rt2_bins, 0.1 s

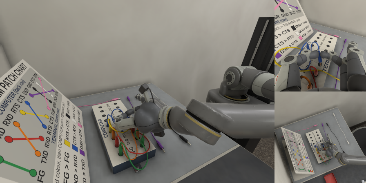R 685 76 906, 47 -78 -41, -85 -52 3, 3, tips 0 -16 158, 30 99 176, 0 10 160, -30 96 176. Base. Camera 766 480 1213, -26 -85 -46, -96 29 1

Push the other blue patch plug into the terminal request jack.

0 128 128 128 128 128 128 255 128 128 128 128 128 128 128 127 128 128 129 128 128 128 128
